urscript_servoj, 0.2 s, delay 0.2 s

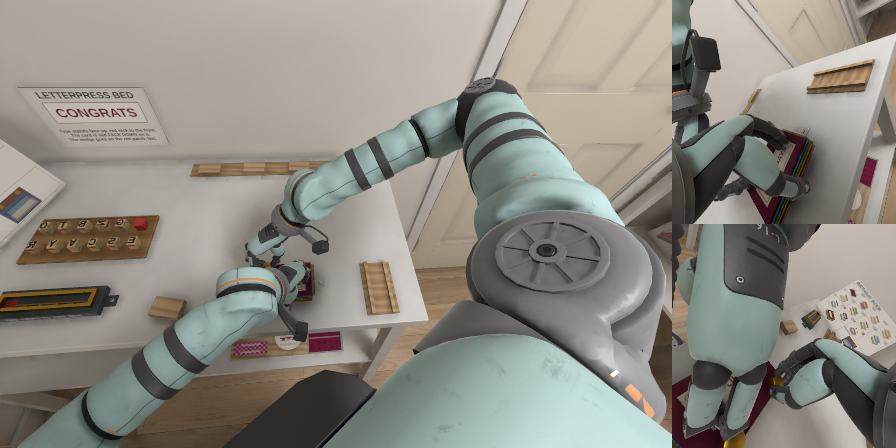R joints 65 68 -89 114 80 -29 6, 406 -167 866, 0 0 -100, 43 90 0, 9, tips 12 30 104, 19 52 105, 3 50 105. L joints 49 4 -68 97 48 -81 53, 320 -174 862, 1 -1 -100, -49 87 -2, 52, tips 13 -7 104, 18 -72 105, 3 -72 105. Torso joints 293. Base. Head -40 49. Camera 91 -51 1415, 45 -42 -79, -64 -77 5
servoj([1.1357, 1.1955, -1.5578, 1.9882, 1.4003, -0.5055, 0.1007]) # right
rq_move(228) # right
set_thumb([0.012, 0.030, 0.104]) # right
set_index([0.019, 0.052, 0.105]) # right
set_middle([0.003, 0.050, 0.105]) # right
servoj([0.8503, 0.0749, -1.1921, 1.6921, 0.8308, -1.4200, 0.9314]) # left
rq_move(89) # left
set_thumb([0.013, -0.007, 0.104]) # left
set_index([0.018, -0.072, 0.105]) # left
set_middle([0.003, -0.072, 0.105]) # left
set_torso([0.293])
set_base([0.000, 0.000, 0.0000])
set_head([-0.6983, 0.8501])

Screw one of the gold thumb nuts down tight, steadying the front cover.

servoj([1.1306, 1.1599, -1.5078, 1.8853, 1.8934, -0.6322, -0.5144]) # right
rq_move(215) # right
set_thumb([0.012, 0.027, 0.104]) # right
set_index([0.018, 0.055, 0.106]) # right
set_middle([0.003, 0.052, 0.105]) # right
servoj([0.8506, 0.0705, -1.1963, 1.6689, 0.8435, -1.4182, 0.9248]) # left
rq_move(85) # left
set_middle([0.003, -0.073, 0.107]) # left
set_head([-0.6972, 0.8506])
